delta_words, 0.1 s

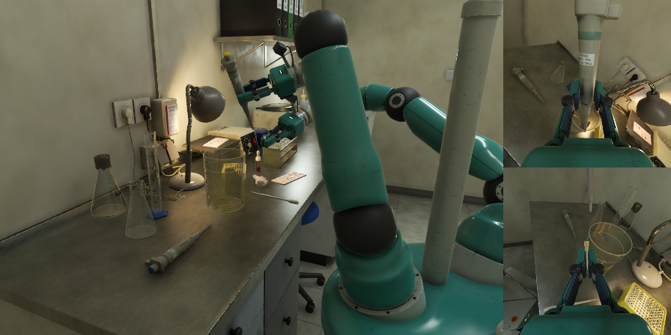R 44 240 1016, -73 36 -58, -67 -25 69, 2. L -24 88 906, -95 31 -3, -18 -47 86, 22. Camera 1343, 0 30 95, 100 1 0

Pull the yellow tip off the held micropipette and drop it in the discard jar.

R left 28 up 3 near 3 tipnear 4 cw 5 tipleft 3 close 2 L left 48 up 14 away 4 tipnear 7 cw 4 tipleft 5 close 22
